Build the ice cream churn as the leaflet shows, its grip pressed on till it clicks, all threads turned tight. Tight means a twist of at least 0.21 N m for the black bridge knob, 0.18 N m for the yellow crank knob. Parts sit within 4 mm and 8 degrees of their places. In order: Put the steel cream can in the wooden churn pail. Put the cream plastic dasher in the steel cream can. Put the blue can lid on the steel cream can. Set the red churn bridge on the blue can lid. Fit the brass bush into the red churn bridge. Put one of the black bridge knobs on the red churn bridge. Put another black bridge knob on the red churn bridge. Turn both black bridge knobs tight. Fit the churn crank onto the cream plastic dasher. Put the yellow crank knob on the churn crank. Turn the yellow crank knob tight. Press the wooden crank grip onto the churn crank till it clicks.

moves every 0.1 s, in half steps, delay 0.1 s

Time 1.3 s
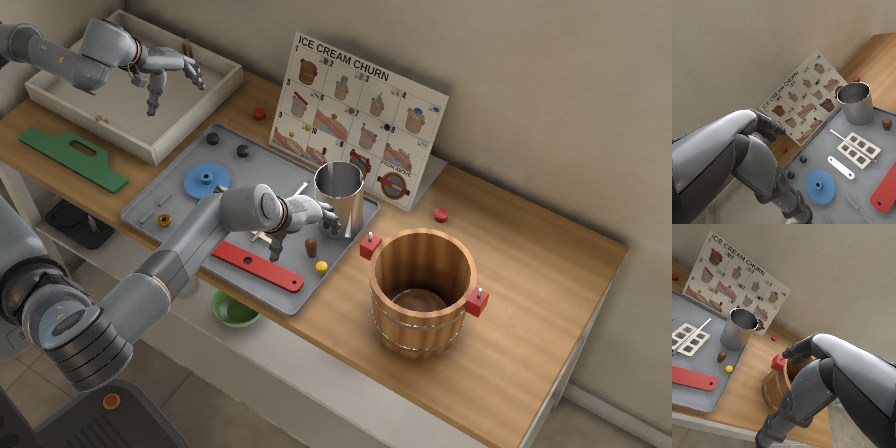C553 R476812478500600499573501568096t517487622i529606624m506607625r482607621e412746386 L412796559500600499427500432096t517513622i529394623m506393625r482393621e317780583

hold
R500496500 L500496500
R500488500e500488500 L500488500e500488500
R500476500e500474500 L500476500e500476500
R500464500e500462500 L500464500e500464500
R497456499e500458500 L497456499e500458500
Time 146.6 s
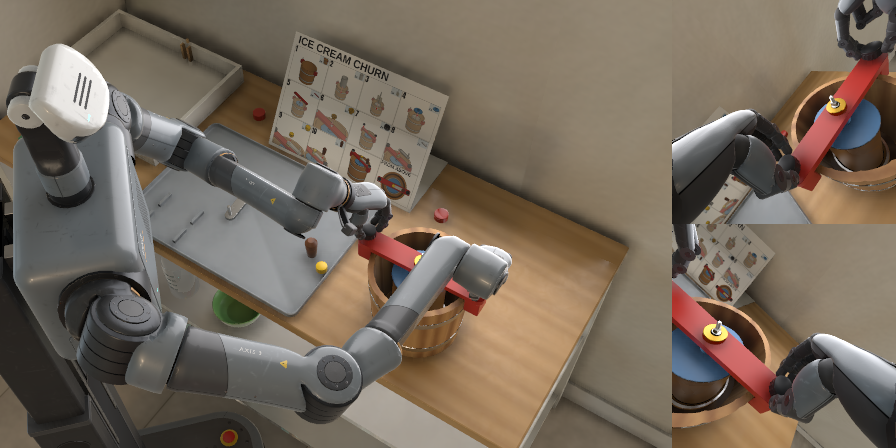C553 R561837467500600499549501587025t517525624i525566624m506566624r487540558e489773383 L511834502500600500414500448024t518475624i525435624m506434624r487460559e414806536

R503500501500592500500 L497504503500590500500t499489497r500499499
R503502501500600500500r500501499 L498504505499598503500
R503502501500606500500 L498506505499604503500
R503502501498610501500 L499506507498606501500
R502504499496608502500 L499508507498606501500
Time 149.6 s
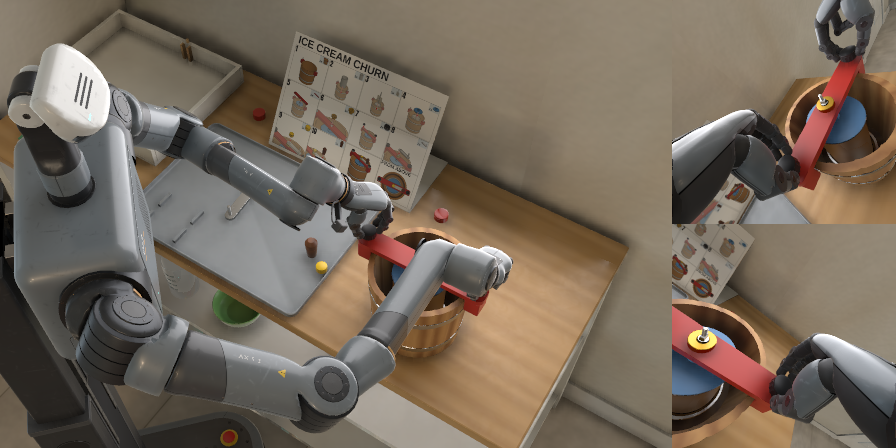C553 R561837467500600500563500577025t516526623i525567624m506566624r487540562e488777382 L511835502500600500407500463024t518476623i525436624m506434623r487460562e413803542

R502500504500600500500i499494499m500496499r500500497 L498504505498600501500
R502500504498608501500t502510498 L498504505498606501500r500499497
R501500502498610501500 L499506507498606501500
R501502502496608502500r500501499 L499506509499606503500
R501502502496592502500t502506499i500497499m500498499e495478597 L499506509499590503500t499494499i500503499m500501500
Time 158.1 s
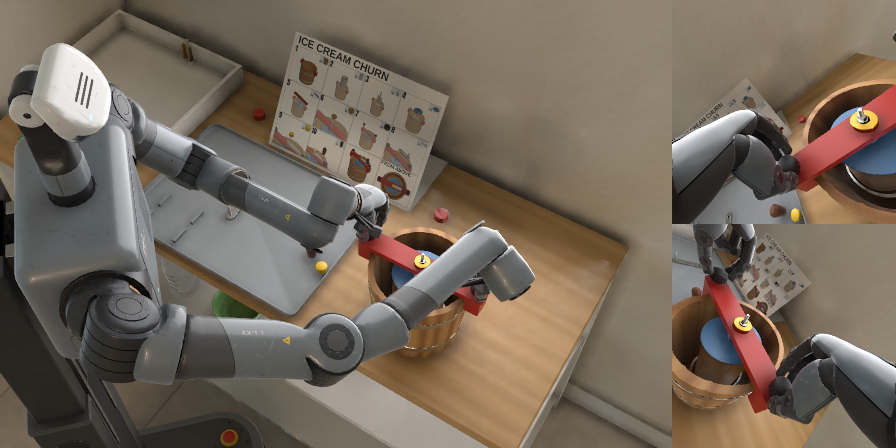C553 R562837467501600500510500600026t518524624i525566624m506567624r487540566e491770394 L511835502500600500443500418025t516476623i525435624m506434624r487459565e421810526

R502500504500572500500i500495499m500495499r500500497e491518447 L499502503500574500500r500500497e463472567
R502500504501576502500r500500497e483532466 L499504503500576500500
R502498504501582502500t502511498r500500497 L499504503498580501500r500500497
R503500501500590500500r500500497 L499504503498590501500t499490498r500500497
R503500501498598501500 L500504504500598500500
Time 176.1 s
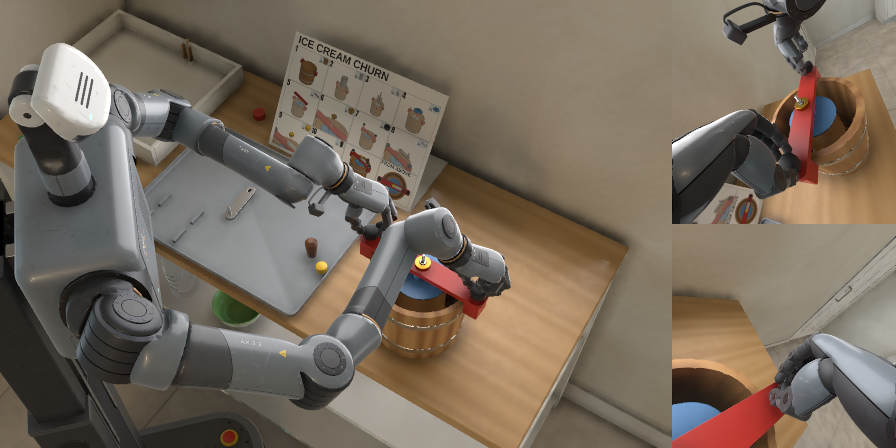C553 R562838468501600500600499495012t521532622i524556623m506565624r486543556e487780393 L511835502501600500400501501022t518472623i525433625m506434624r486457556e408799547

R500502494499552503500t497509498m500490497
R500504494499560503500t498507498i500501500m500491497 Lt497473490i499518494m500514495
R496504495499554503500t500506499i500502501m500492497 Lt498472490
R493504494499532503500t500503499i500504501 Lm500515494
R493502499t499500500m500496499
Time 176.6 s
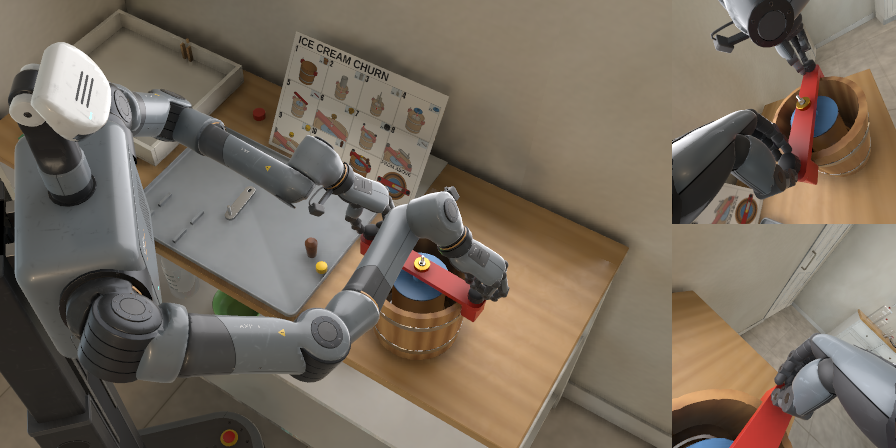C553 R563838467501600500589499455008t519534622i524555622m506563624r486543556e485779405 L511835503501600500400501501022t517472623i525433625m506434624r486457556e408799547

Rt499497500i500503501r500499501
Rt499497501i500502501m500497500r500499502
Ri500502501r500499503
R494500500501494502500t499495501i500505501m500501500r500499504
R494498500501490502500t499492501i501510501m500506500r500499505 Lt499473490i499517494m500514494
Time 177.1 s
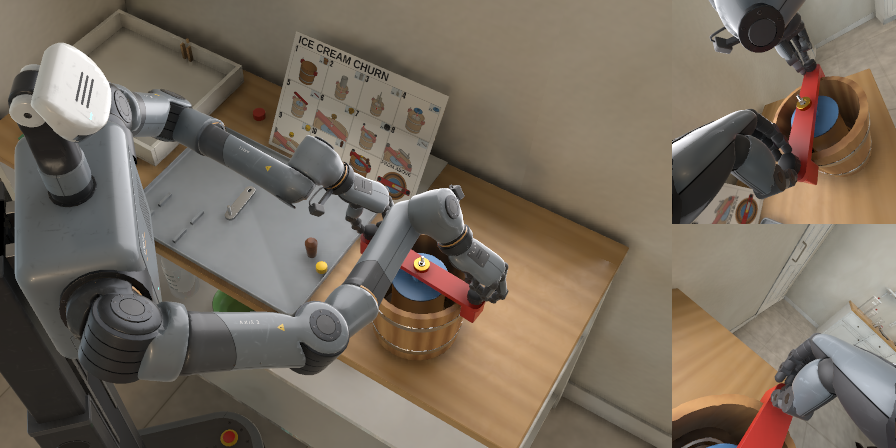C553 R563838467501600500587499451013t518532623i525559624m506564625r487542557e485779407 L511835503501600500400501501022t516472623i525433625m506434624r486457556e408799547

R496498500501488502500t499490500i501512500m500508499r500499506
R498500501500490500500i501509500m500508499r500499505
R498500501500494500500t500496500m500504500r500499504
Lt499471489i499518494m500515494
hold
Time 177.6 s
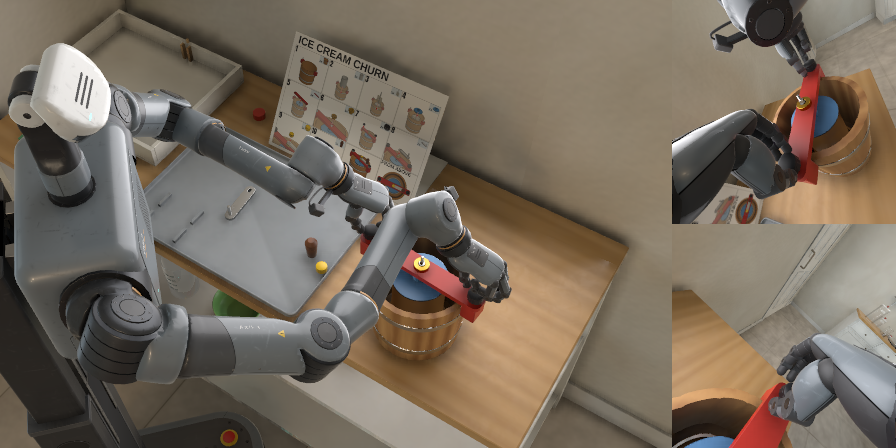C553 R562837467501600500591500459034t517522623i526572625m506573624r487540566e485779404 L511835503501600500400501501022t516472623i525433625m506434624r486457556e408799547

hold
R494498485500456500500e510502431
R491498473500410500500e512498374
R491498473500394500500e507488378
R495496489502392499500e504478412
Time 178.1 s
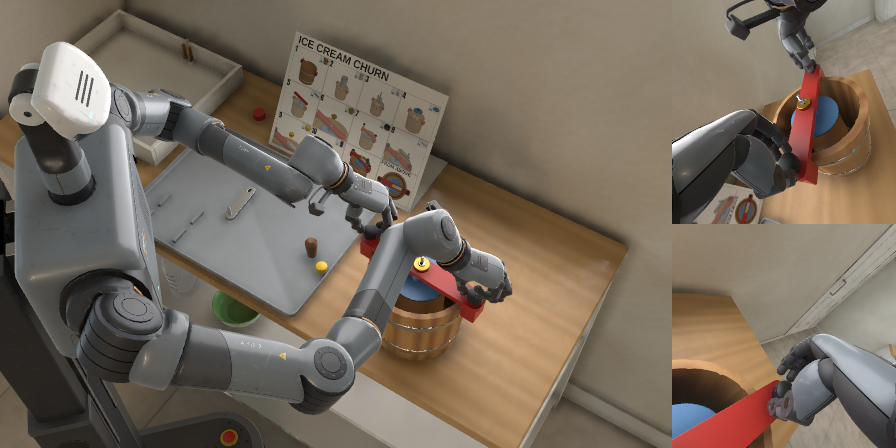C553 R561838464500600499600500499036t517520624i526572625m506573625r487540567e487779391 L511835503501600500400501501022t516472623i525433625m506434624r486457556e408799547

R498498501502394499500e507470439
R500498504502400499500 Le500496504
R499496503503410501500
R500494500503420501500
R499496498502424499500
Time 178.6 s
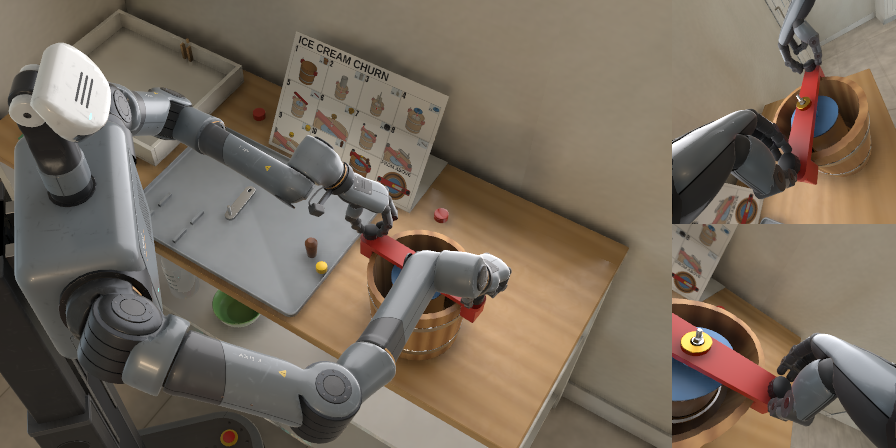C553 R560838464499600499562501578035t517521624i526572625m506573625r487540567e489771377 L511835502501600500400501501022t516472623i525433625m506434624r486457556e408799548

R500498500502424499500
R499498503502424499500
R497498503502430499500t500504500i500497500m500496500 Lt501472489
R494498502500456500500t500505500i500495500m500495500
R496500502500484500500t500505500m500495500
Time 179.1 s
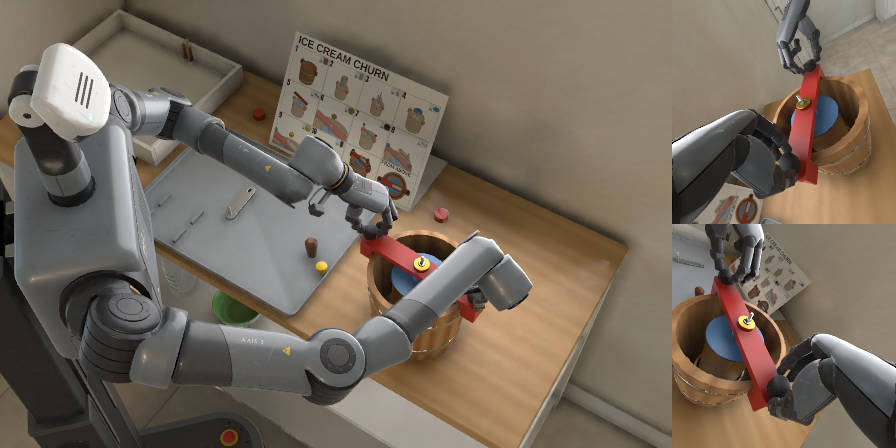C553 R560837463500600500502500600032t517522624i526571625m506571625r487540567e491769389 L511835503501600500400501501022t516472623i525433625m506434624r486457556e408799548

Rt500499500i500495500m500495500
Rt500501500i500497500m500497500 Li499519493m500516494
Rt501514497i500494499m500494498r500500499
Rt502527492i499489496m500490495r500500497
Rt502524493i499491497m500492496
Rt503526491i499489496m500491495r500500497 Lt501471489i498520493
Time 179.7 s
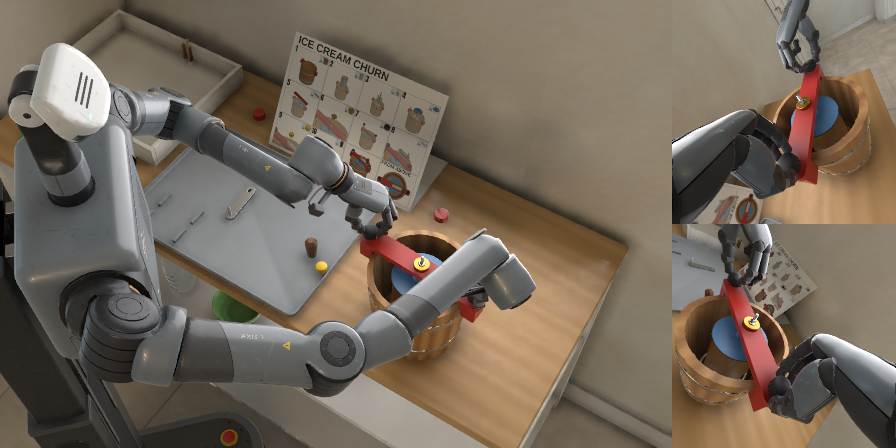C553 R560837463500600500499500600024t517525623i525566625m506564624r487540566e491769392 L511835503501600500400501501022t516472623i525433624m506434624r486457556e408799548

Rt503529489i499486495m500489495r500500497 Lt501470488
R499498503500506500500t504533487i499484494m500487494r500500497
R501500502500526500500t504536485i499482494m500485494r500500497
R503500501498546501500t505539482i498480493m500483492r500500497
R503500501497554499500t507540481 Lt501471489
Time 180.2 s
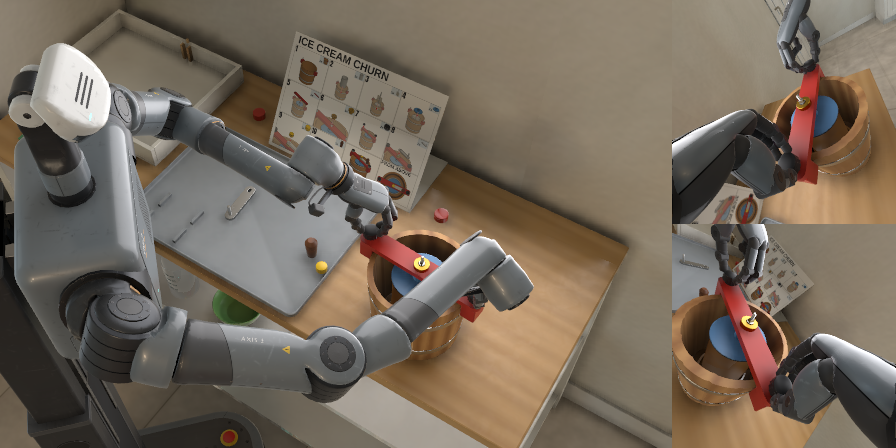C553 R560838463500600500507500600022t515527623i525566624m506564623r487540561e491769389 L511835503501600500400501501022t516471623i525433624m506434624r486457556e408799548

R504500500499552498500t510538483i499482493m500483492r500501498e500488454
R505500502502532499500t511535485i499483494m500485493r500501498
R503498503t512532488i499484495m500487495
Rt513530489i499486496m500488495r500501499 Lt501473490i499519494
Rt513528490i499487496m500489496
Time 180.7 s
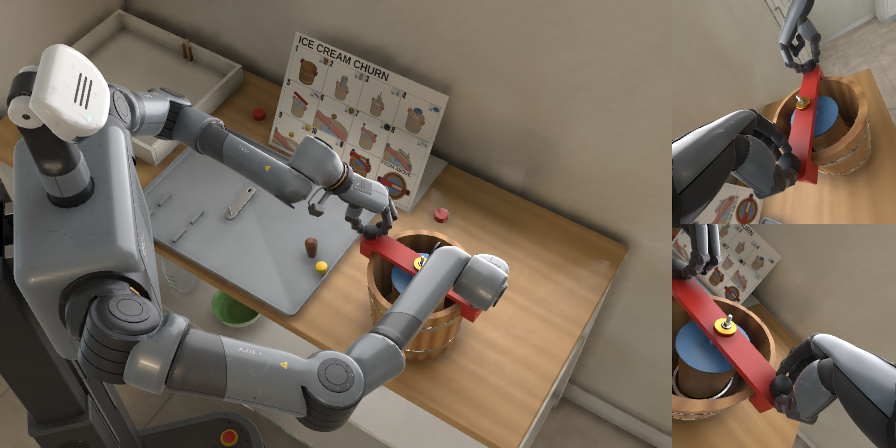C553 R559838463499600500538500592020t510528622i525565624m506564623r487541557e491768380 L511835502501600500400501501022t516471623i525433625m506433624r486457556e408799548

R503498503499508498500t513525491i499488496m500491496r500502499
R503500503497534499500t513524492
R501500502498558501500t512523492i499489496m500493497
R500498504500568500500t512524492i499488496
R498498505502564499500t513526491i499486496m500494498 Lt501473490m500515494
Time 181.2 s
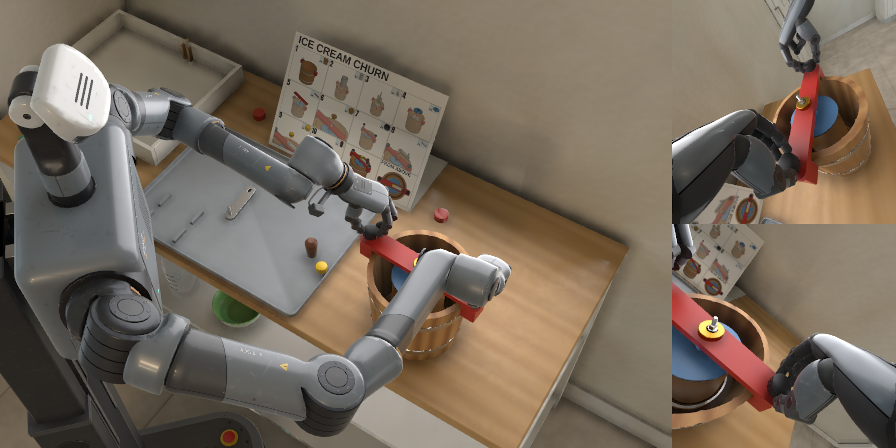C553 R560838463500600499557501582020t512528622i525566624m506562622r486543556e490768377 L511835503501600500400501501022t517472623i525433625m506434624r486457556e408799548

R499498507501540497500t514527490i499485495m500494498
R494498511t512525491i498483495m500498500 Lt501473490i499518494m500514495
Rt512523491m500500501
Rt512522492m500501500
R494498511501508502500t512520493i498484495m500502500
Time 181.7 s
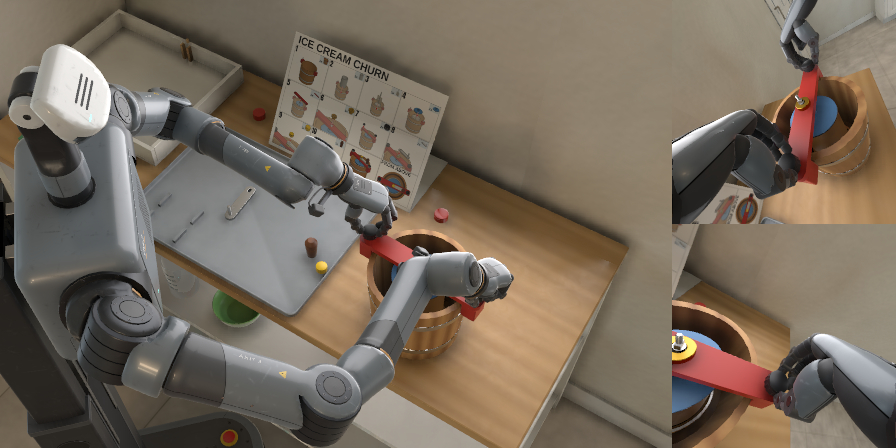C553 R561838462501600500579500562015t514531622i525567624m506557621r486543556e489770376 L511835502501600501400501501022t517472623i525434625m506434624r486457556e408799548

R494498511501534502500t512518494m500502501
R494498511501562502500t512516495i499486496m500499500
R494498511500574500500
R493500514500568500500t512515495
R490498517500542500500t509513496i498484495m500496499
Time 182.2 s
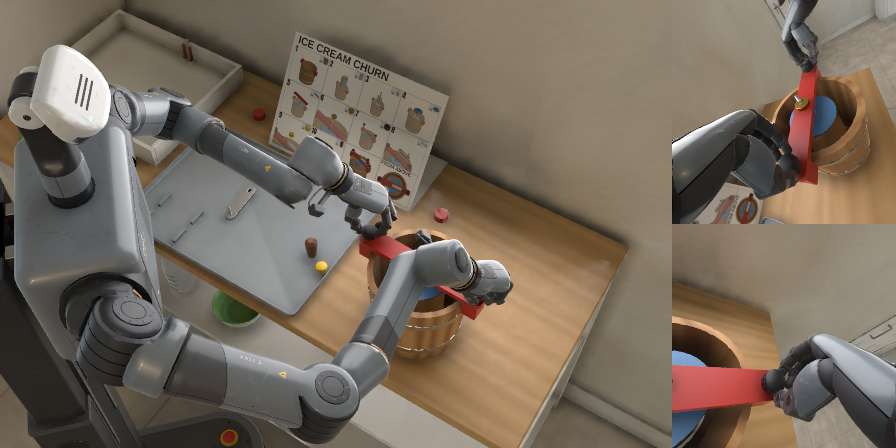C553 R561838461500600500596500528010t517535621i525566624m506558622r486543556e488775380 L511835502500600501400500501022t517473623i525435624m506435624r486457556e408799548

Rt501511497i499488498
Rt501509498m500498500
Rt501506499i499489498m500501501
Rt503502499i499490497m500503501 Li499516494m500511496
R494496511500494500500t503497500i500494498m500506502r500499503
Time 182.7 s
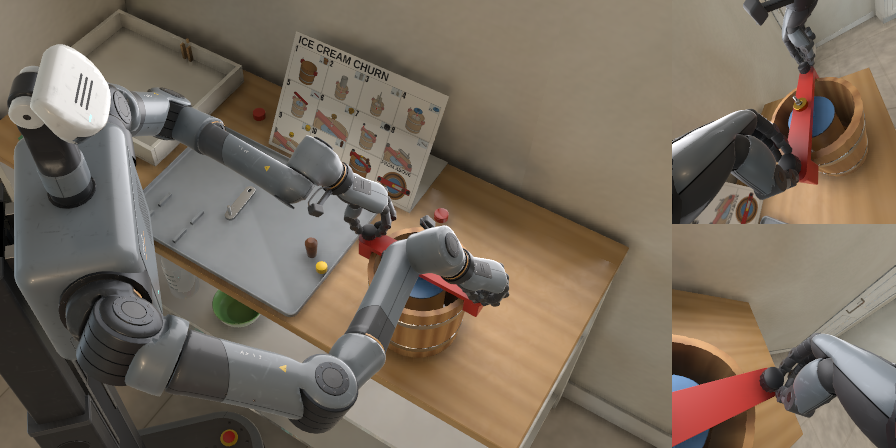C553 R561838462500600500600500510005t515539621i525566625m506554621r486543556e488777383 L511835502500600501400500501022t518473623i525435624m506435624r486457556e408799548

R494494511500488500500t502488502i500501499m500513503r500497506
R492494512501486502500t502483502i501506499m500515502r500497510
R494496511501488502500t502484502i501506499r500498507e505488496
R496498506500492500500r500500505 Lt499470489i499517494m500513495
Rt500497501i500501500
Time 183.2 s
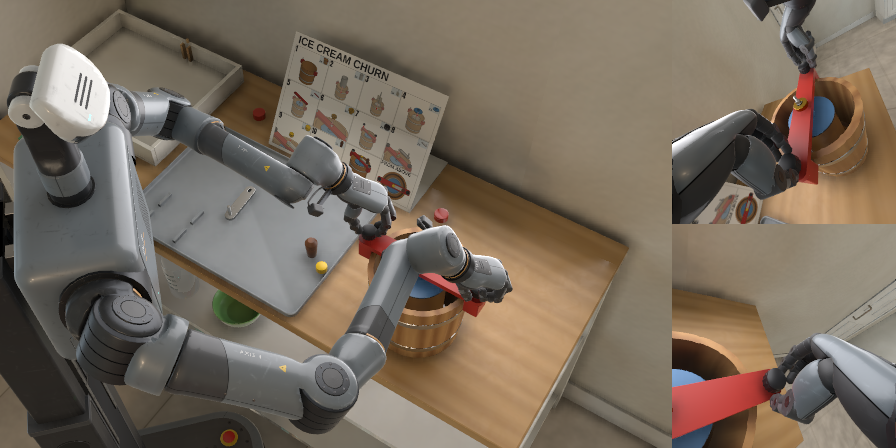C553 R560837463500600500598500518031t517524623i526573625m506570624r487540565e488775383 L510835503500600500400500501022t518473623i525434624m506435624r486457556e408799548

R501500497 L499508498
Ri500498500
L499508498
hold
R502502499i500497500
R502504499
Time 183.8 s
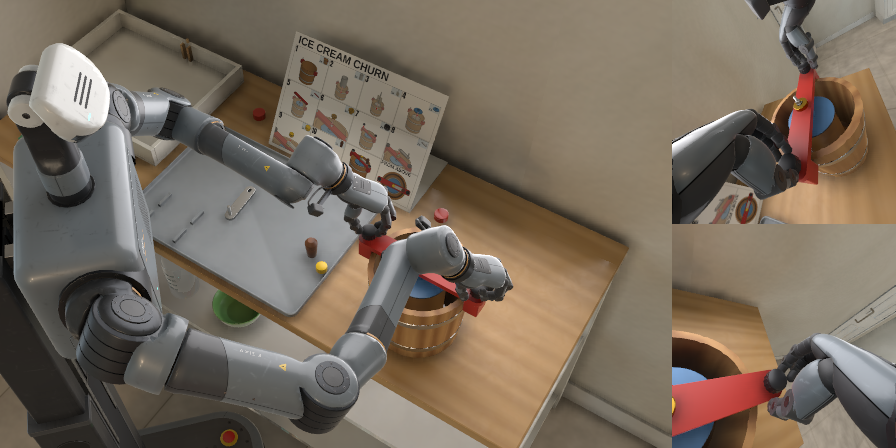C553 R560837464500600500598500519036t517521624i526574625m506572624r487540567e489775382 L511835503500600500400500501022t518473623i525434624m506435624r486457556e408799548

Ri500497500
hold
hold
R504500516500462500500 L499508498
R508500525500424500500i500497499
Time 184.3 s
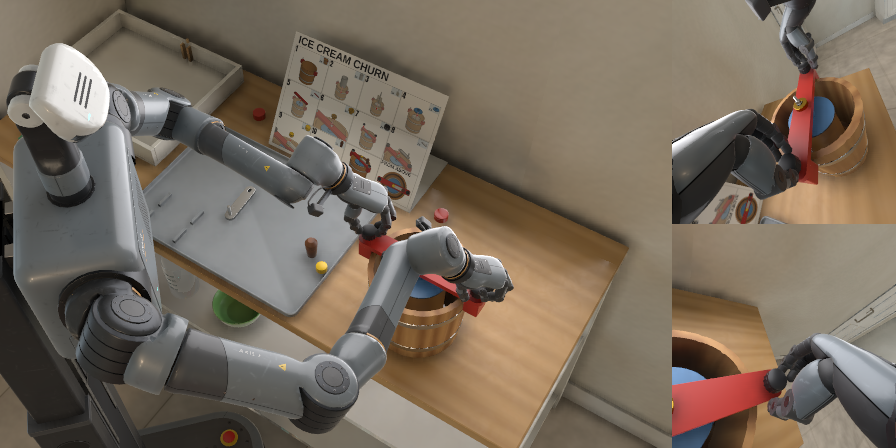C553 R560838464500600500597500522035t517521624i526573625m506572624r487540567e488775382 L511835502500600500400500501022t518473623i525434624m506435624r486457556e408799548

R506498519502412499500
R503498507502416499500i500501500
R502500499500422500500e516458508
R502498499500428500500
R503498501502430499500
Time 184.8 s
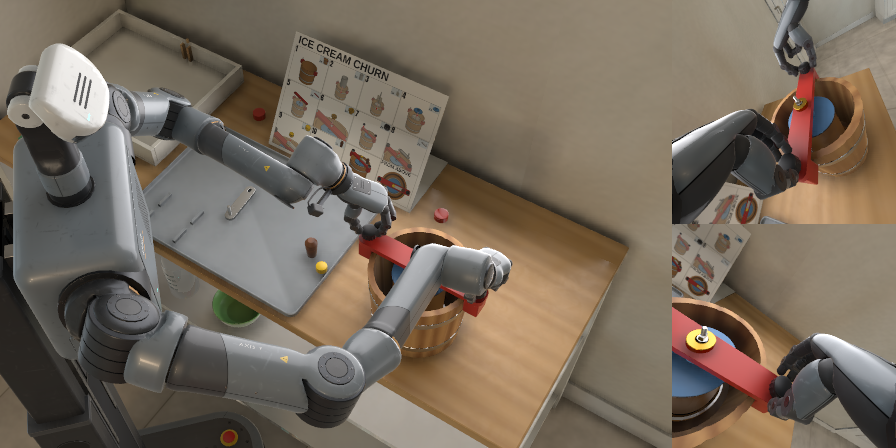C553 R561838466500600499555501583035t517521624i526572624m506572624r487540567e491767381 L511835502500600500400500501022t518473623i525434624m506435624r486457556e408799548

R501500502503430501500
R500500500500430500500
R496500502500440500500t500506499i500496500m500496500
R496502502500468500500t500507499i500495500
R500502500500490500500t500503499m500496500
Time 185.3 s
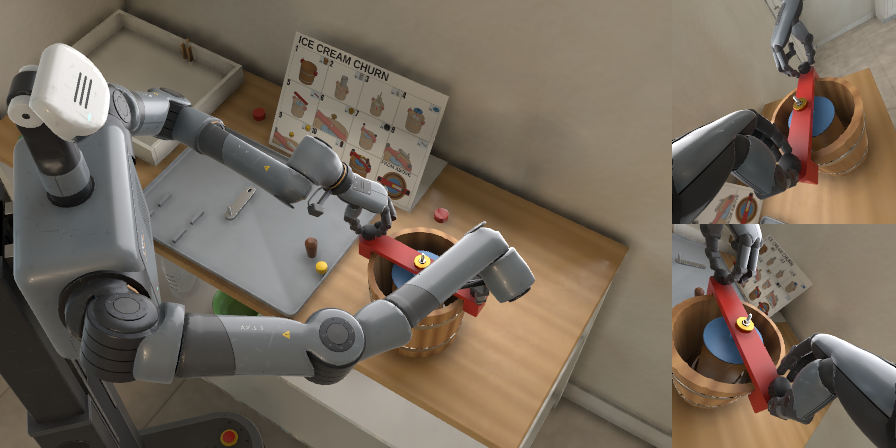C553 R561837467500600500500500600032t517522624i526571625m506570624r487540567e492767397 L511835503500600500400500501022t518473623i525434624m506435624r486457556e408799548

Rt500501500i500495500m500496501
Ri500495500m500496500 Lt498471489m500512495
Rm500496500
Rt501516496i500495498m500495497r500500499
Rt503534488i499487495m500488494r500500497
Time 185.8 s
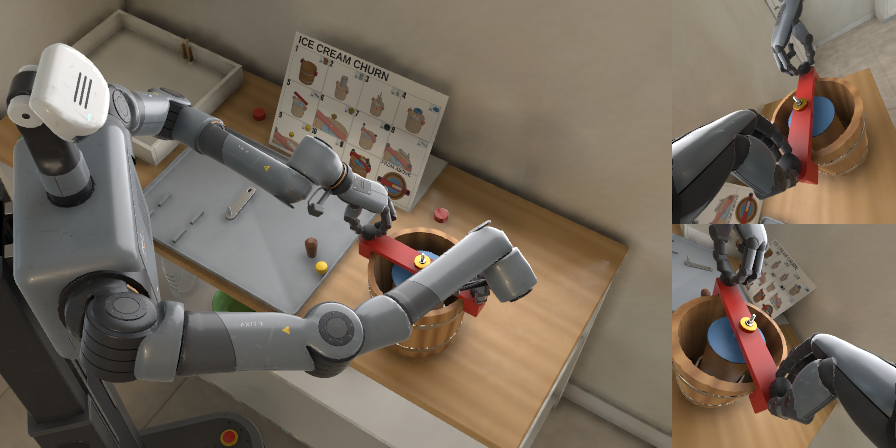C553 R561837467500600500498500600026t517522624i525564625m506565625r487540567e491767399 L511835502501600500400501501022t517473623i525434624m506435624r486457556e408799548

Rt506546479i498481492m500482491
Rt506543480r500500497
Rt506543480i498479492m500480491r500500497
Rt505540482i498480493m500481492r500500497
R503498503500510500500t505538484i499482494m500482493r500500497
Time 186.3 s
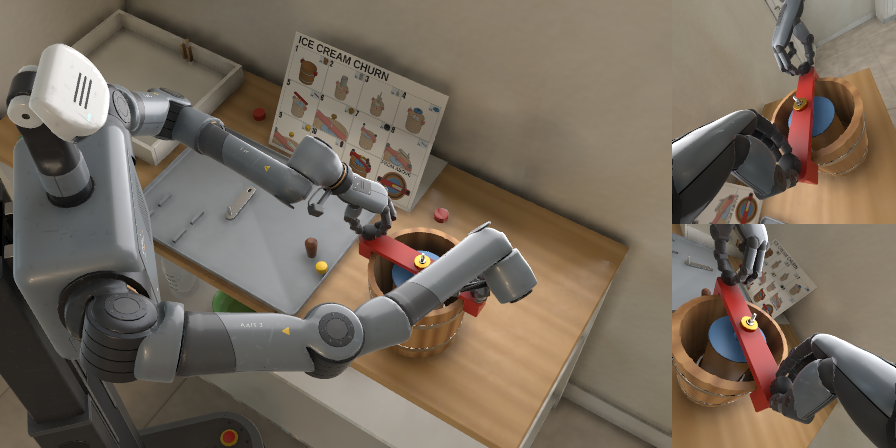C553 R561838466500600500498500600021t517526623i525563624m506565624r487541562e491767399 L511835502500600500400500501022t517473623i525434624m506435624r486457556e408799548

R505500502500532500500t504534486i499484494m500484493r500500497
R505502502500548500500t504530489i499487495m500487495e505494433
R504502500499556498500t505526491i499489496m500489495r500501497
R507502501500550500500t508524493i499491497m500490496
R506502500500528500500t511522494i499492498m500489496
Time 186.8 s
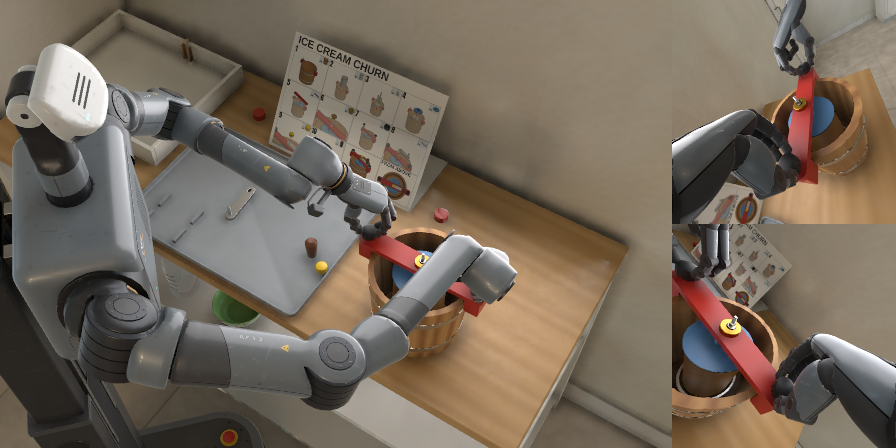C553 R560838467500600500532500595022t510526623i525562624m506566624r487541558e492766387 L511835502501600500400501501022t517473623i525434624m506435624r486457556e408799548

Rt512523494r500501499 Lt498470489i499519494m500514495
Rt513524493
Rt513525493r500501499
R506502500500510500500t514526492i499492497 Lt498472489
R506502500500524500500t514527492i499491497m500488496 Lt498473490i499518493m500514495
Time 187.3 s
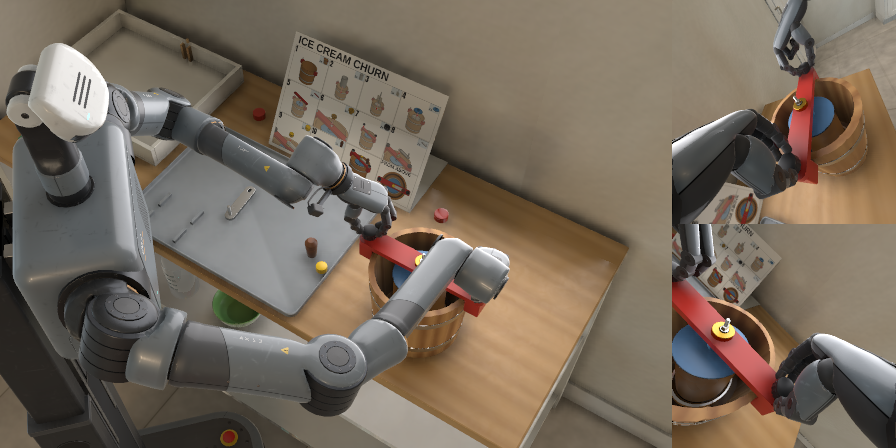C553 R560838467500600500538500592022t510525623i525562624m506565624r486542557e492765384 L511835502501600500400501501022t517472623i525433625m506434624r486457556e408799548

R506500500498536501500
R502500504500540500500i499488496 Lt498474491i499517494m500513495
R500500504500536500500
R500500504500520500500t514526492m500491496 Lt498472490i499517494
L497508499
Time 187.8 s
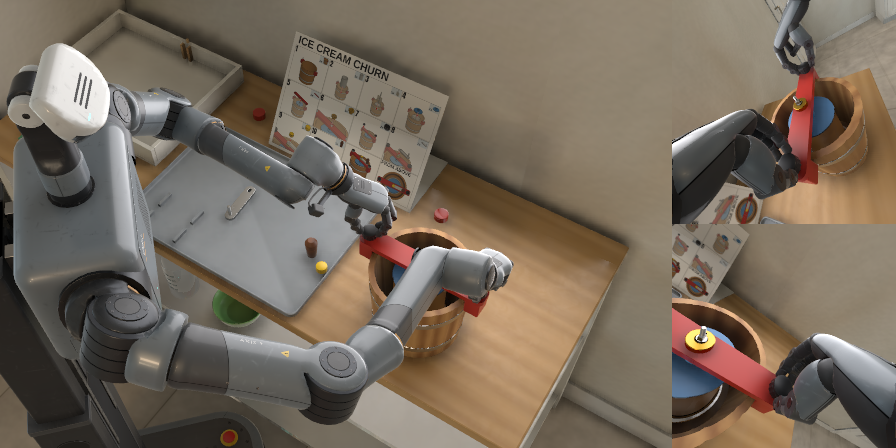C553 R561838466500600500562500578021t511526623i525564624m506564624r486543556e492764381 L511835502501600500400501501022t517473623i525434624m506435624r486457556e408799548

R499500503t515525492i499489496
R499500503500504500500
Rt516524493i499489497m500492497
Rt516525492m500491496
R499500503500500500500t510515497i499493498m500495498 L497506499498500501500t499483495i499511497m500508497
R500496504500494500500t501503500i500498500m500499500 L497504499498492501500t500497500i500502500m500502500
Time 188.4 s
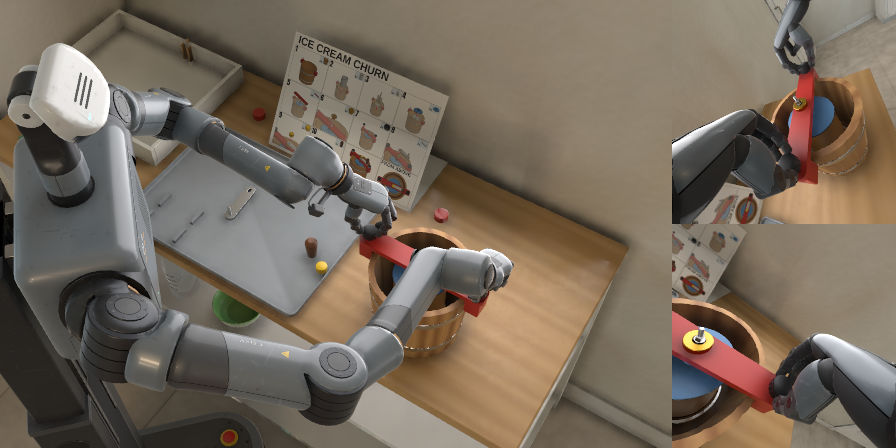C553 R562838466500600500562500578022t512526623i525564624m506564624r486543556e492765381 L511835502500600500400500501022t517473623i525434624m506435624r486457556e408799548

R498496505500488500500t499499500i500500499m500501500 L497502499500486500500t500501500i500499500m500499500
R497496503500484500500t499499500i500501500m500502500e505490507 L497502499500484500500t500501500i500499500m500499500
R496496502500486500500t500499500i500502500m500503500 L497502499500484500500t500501500i500498500m500498500
Rt501499500i500503500m500503500 Lt500502500i500498500m500498500
R500498500500498500500t503494499i501508500m500508500r500499503 Lt500508500i501493500m500492500r500501503
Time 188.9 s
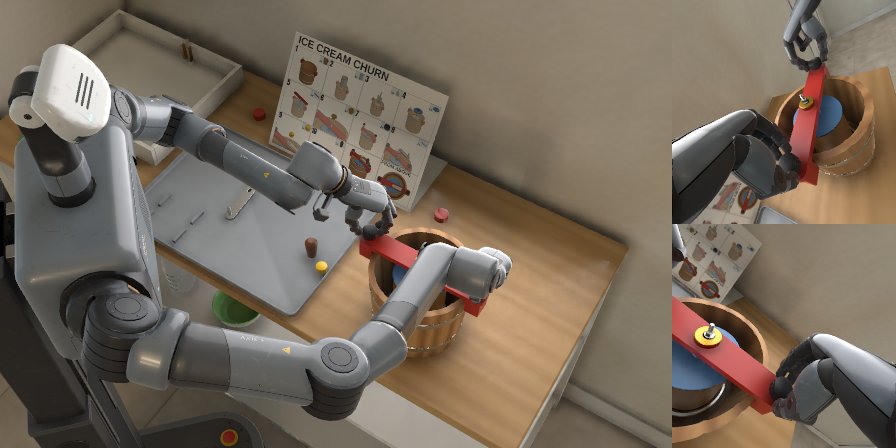C553 R561838467500600500553500585027t510523623i525566624m506566624r486543556e493763382 L511835502500600500401501489027t517475623i525432625m506432624r486457556e409801545

Rt505494500i501508500m500508500r500499505 Lt500507500i501491500m500491500r500501505
R500500500t505496500r500499505 Lt500505500i501494500m500493500r500501505
Rt503499500i500503500r500499506 Lt500501500i500499500m500498500r500501506
Rt502501500r500499505 Lm500501500r500501505
R499500498r500499504 Lr500501504
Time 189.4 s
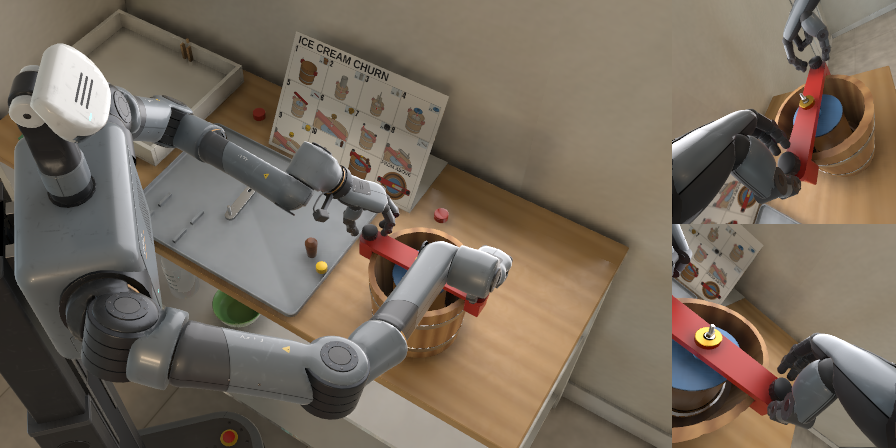C553 R561837467500600500552500585041t516517623i526574624m506574624r487541562e493763382 L510835502500600500401500488042t517482624i526423625m506423625r487459562e409801545

hold
Rr500500501 Lr500500501
Rr500500501 Lr500500501
hold
R500498500
R500484500 L500486500
R498466501 L500468500
R497458499 L500458500
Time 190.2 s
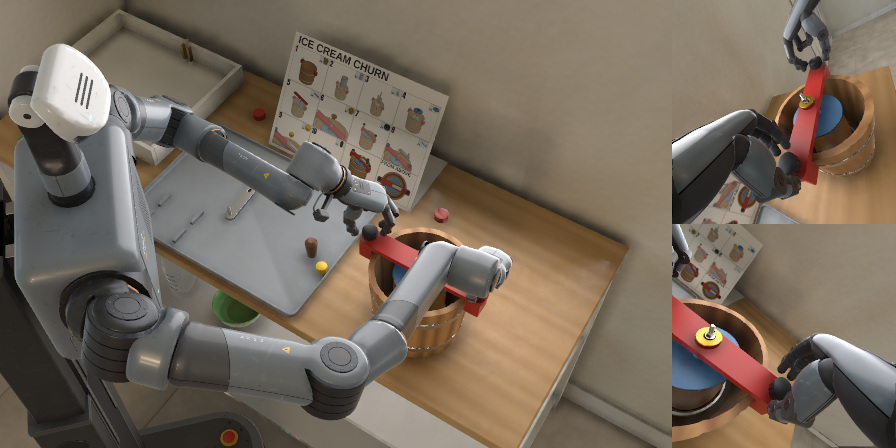C553 R561836467500600500552500585040t517518623i526575624m506575624r487540567e493762382 L511834502500600500401500488041t517482624i526425625m506425625r487460567e409801545

R497460499 L498460501
R500472500 L498474501
L500490500
hold
hold
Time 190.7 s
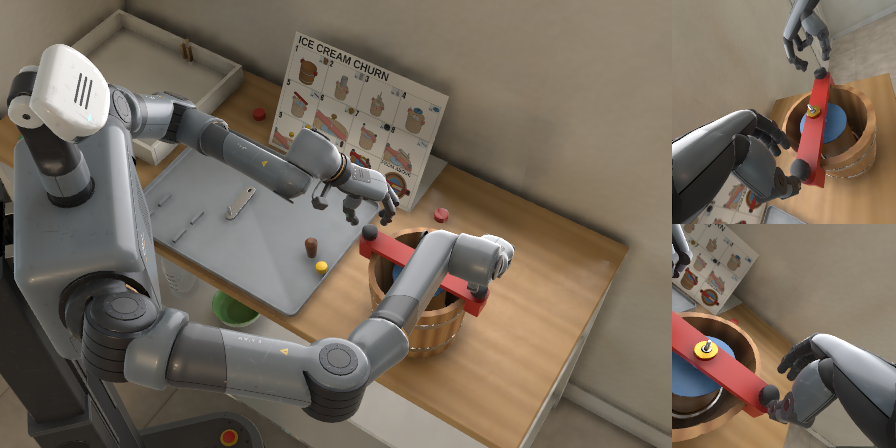C553 R561828467500600500552500585040t517518623i526575624m506575624r487540567e493759379 L510826502500600500401500488041t517482624i526425625m506425625r487460567e411800546

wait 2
Li500499500
Lt500506501i501493501m500507497
Lt500516502i502483502m500524482
Lt500526499i502476500m500528466
Lt500525497i502478497m500521460
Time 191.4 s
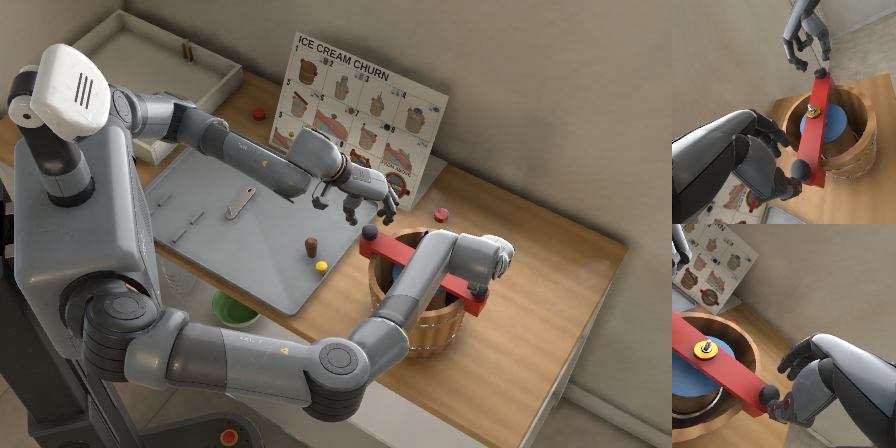C553 R561828467500600500552500585040t517518623i526575624m506575624r487540567e493759379 L510826502500600500401500488046t517488625i527417626m506434620r487460567e411800546

Li501486497
Lm500503483
hold
hold
Lt500501500
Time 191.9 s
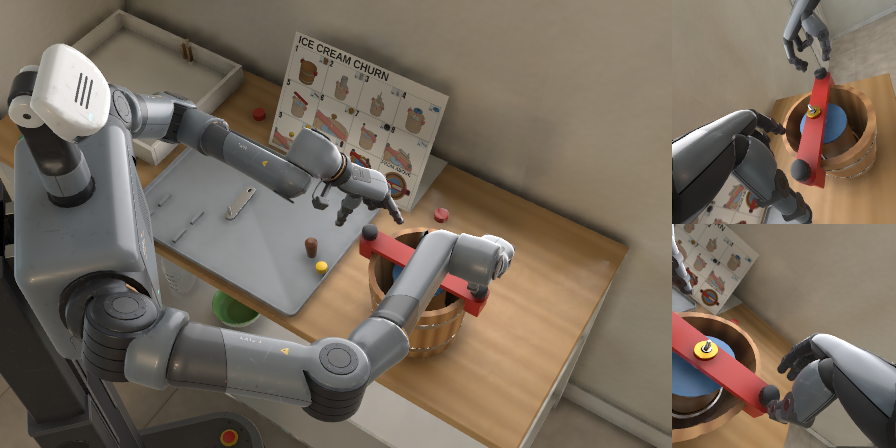C553 R561828467500600500552500585040t517518623i526575624m506575624r487540567e493759379 L510826502500600500401500488071t517512622i529394624m506456577r487460567e411800546

hold
hold
hold
R479486496500510500500t500502500i500499500 L474482526499502518500t500495502i499505502
R453476491502522499500t500506500i500497500m500498500r500500498 L448466552497508534500t500490502i499510502
R419482488501530497500t500501500i500500501m500500501r500500501 L429470569495512541500t500489501i499511501
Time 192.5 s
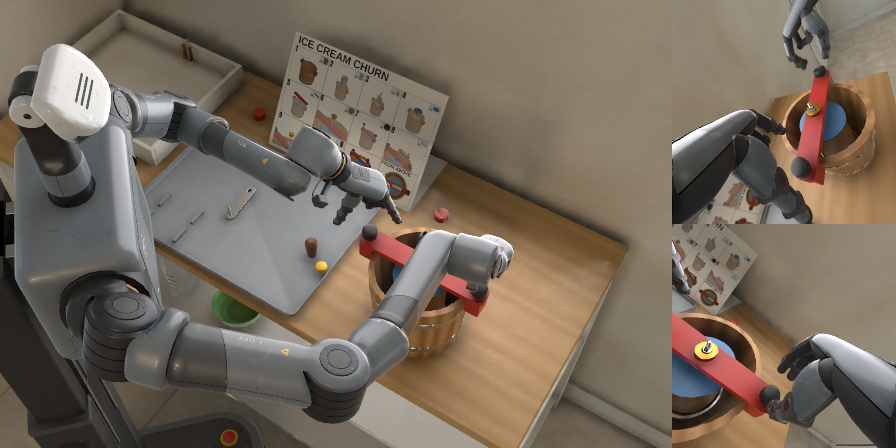C553 R560828466500600500555500584040t517518623i526575624m506575624r487540567e493758377 L508825504495600500401495488070t517512622i529395624m506456575r487460567e411798548

R392496486502532499500i500501500r500500501 L417488576496514543500t500490501i499512499
R383508484502532499500m500501500r500500501 L413508578498516538500t500490497i499509495
R383518484502530499500e473530451 L415526577501516532500t500489491i499511489
R383526484500530500500e475536465 L417542576502516525500t500488486i499512485
R385530485500530500500e476542473 L420552573501516519500t500489486i499511488
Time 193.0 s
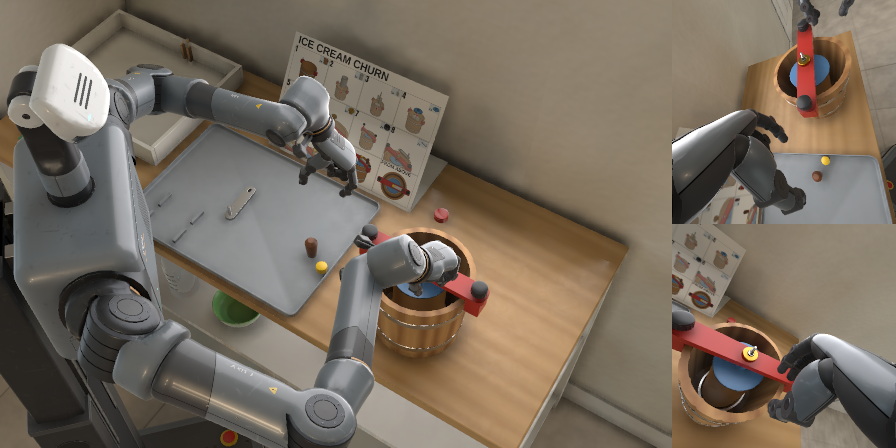C553 R532827463502600502576497565039t517520623i526575624m506574625r487540567e487762361 L486824524462593501407462502042t517494621i527415621m506456575r487460567e400789557

R385536485500530500500e477552486 L421558570501516513500t500490491i500503494
R387542484499530498500e476558495 L422562567500518506500t500496496i500503498
R392552485499530498500e474564506 L423568565500518500500t500497499i500503500
R401560485500530500500e473568513 L426572561500516494500i500502500m500500499
R424566490500526500500e474564520 L427576559498516490500t501496499i500504499m500500497r500500498
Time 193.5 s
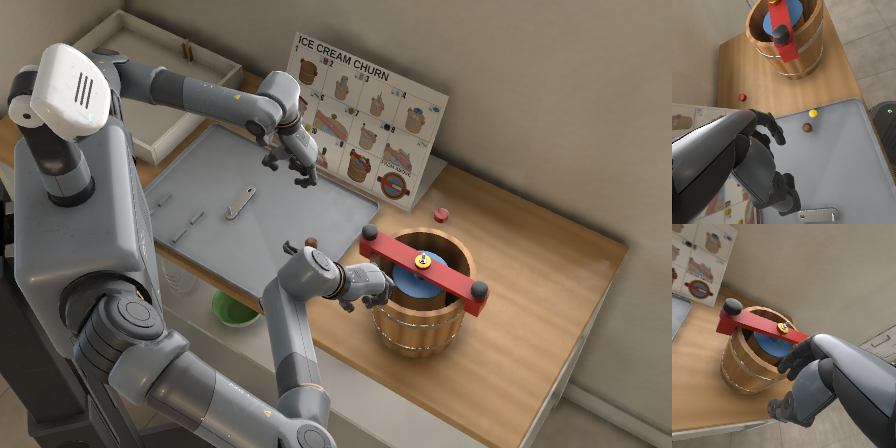C553 R505835459504600502590495544039t517519623i526575624m506575624r487540567e480776357 L467838541455589507412454515025t517482607i527425609m506456575r487460567e377782560

R452562494499520498500e478552520 L429578558496516484500t500501500i500501500m500500499r500500501
R478540498500512500500 L429582558494516476500t501498500i500504499r500500499
R493516499 L430584555490516472500t500501501i500499501m500500502r500500501
L432584550488516466500
L436586549486514460500e454510463
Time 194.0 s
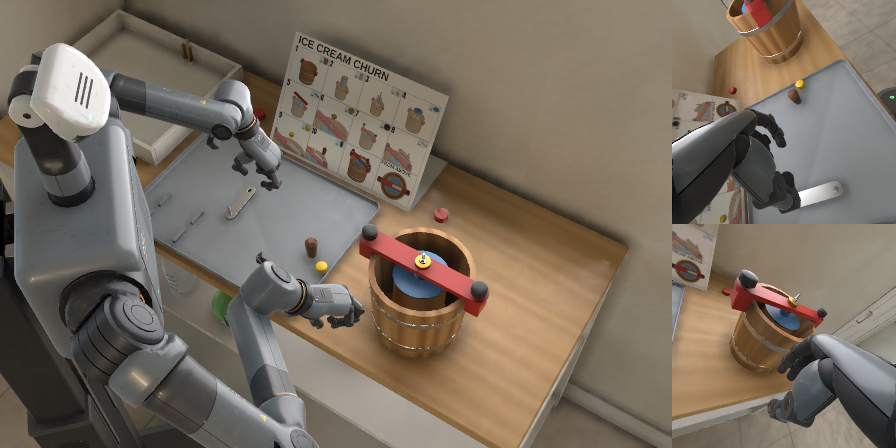C553 R490849457505600502596495526039t517519623i526575624m506575624r487540567e475787360 L446862559473596508409472531021t518480607i526429608m506456574r487460566e355777553

L448578541487510464500e475526465
L463566531491506473500
L483542516496504486500
hold
hold
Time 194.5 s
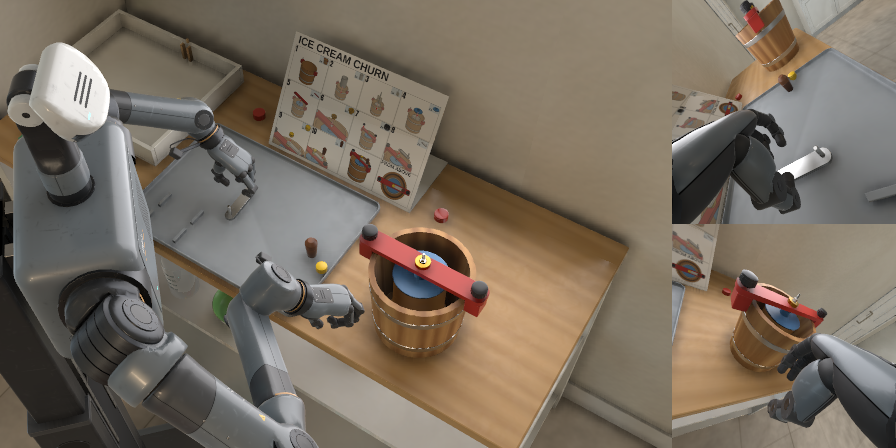C553 R490849457505600502596495526039t517519623i526575624m506575624r487540567e475787360 L435880568500600500408500539023t517481608i526427609m506456575r487460567e349783545

hold
hold
hold
R501500502
R501500502
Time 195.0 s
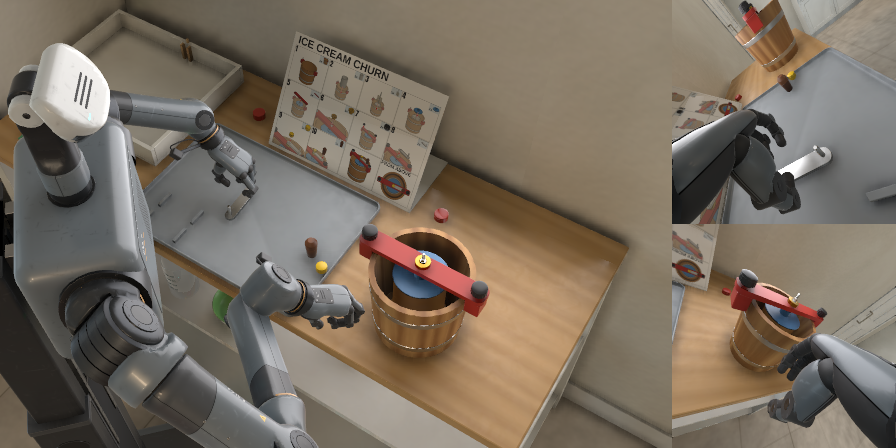C553 R490849457505600502596495526039t517519623i526575624m506575624r487540567e475787360 L435880568500600500408500540023t517481608i526427609m506456575r487460567e350783545

hold
hold
L501516497
L504532494
L505538496
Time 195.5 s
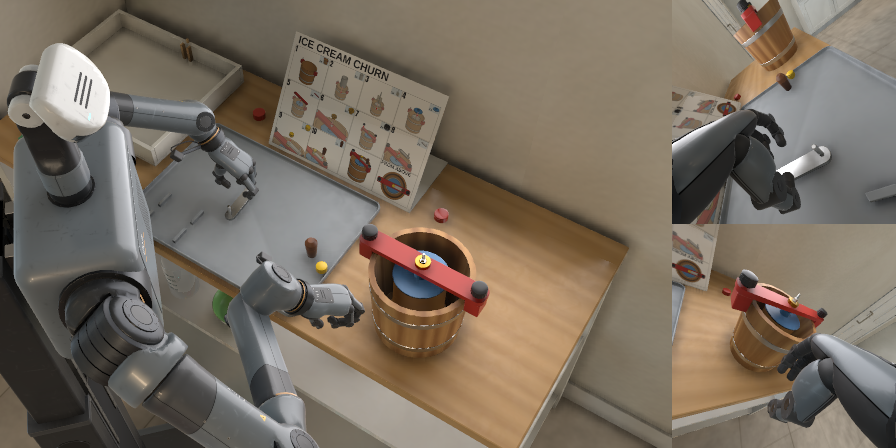C553 R491849457505600502596495526039t517519623i526575624m506575624r487540567e475787361 L436883568500600500408500540023t517481608i526427609m506456575r487460567e350784545

L504538498500502500500t500497500i500503500
L499540498t500495500i500505500
L499536498i500505500
L499522498i500505500
Lt500498500i500505500
